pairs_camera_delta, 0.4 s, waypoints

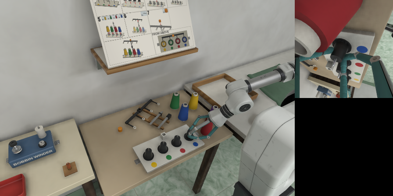R 217 190 958, -62 60 50, -1 64 -77, 16, tips 0 -33 197, 0 4 196, -6 3 199. Camera 787, 2 -78 -63

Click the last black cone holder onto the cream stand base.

position x=-1 y=+6 z=+2 rotation rx=-1.0 ry=+0.6 rz=-0.7 grip=+38 thumb thumb_x=+0 thumb_y=+39 thumb_z=-12 index index_x=-40 index_y=-27 index_z=-29 middle middle_x=+47 middle_y=-27 middle_z=-32
